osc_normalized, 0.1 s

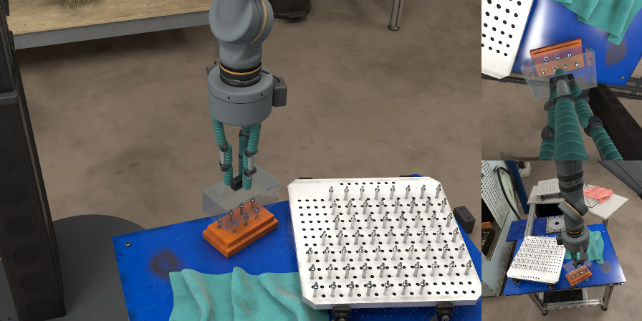R 298 -392 131, 0 0 -100, -58 -82 0, 22. Base. Camera 33 -1279 900, 23 75 -62, 96 -28 1

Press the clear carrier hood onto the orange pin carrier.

[-0.001, 0.000, -0.056, 0.000, 0.000, 0.000, 1.00, 0.000, 0.000, 0.000]
